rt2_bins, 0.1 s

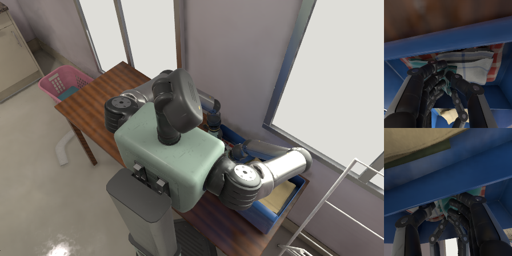R 457 -9 58, 10 40 -91, -92 39 7, 24, tips 0 -33 145, 23 6 145, 0 9 147, -23 4 144. L 499 67 63, -15 -20 -97, 92 -39 -6, 0, tips 0 4 144, 23 -11 147, 0 -10 150, -23 -10 147. Base. Camera -304 -334 1452, 49 34 -80, 57 -82 0

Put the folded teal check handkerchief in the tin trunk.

0 128 128 128 128 128 128 203 128 128 128 128 128 128 128 128 128 128 128 128 128 128 128 128 128 128 255 128 140 131 128 128 128 128 113 133 128 128 128 128 128 128
